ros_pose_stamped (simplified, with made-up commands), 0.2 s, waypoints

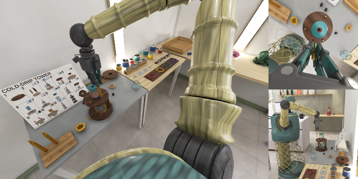R 585 -181 313, 0 1 -100, 37 -93 -1, 11. Camera 114 -54 669, 56 -47 -68, -64 -77 0
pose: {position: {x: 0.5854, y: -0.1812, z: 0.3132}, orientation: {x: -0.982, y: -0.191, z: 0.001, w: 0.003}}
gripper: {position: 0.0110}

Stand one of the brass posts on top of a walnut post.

pose: {position: {x: 0.6100, y: -0.2164, z: 0.3134}, orientation: {x: -0.982, y: -0.190, z: 0.001, w: -0.002}}
gripper: {position: 0.0000}
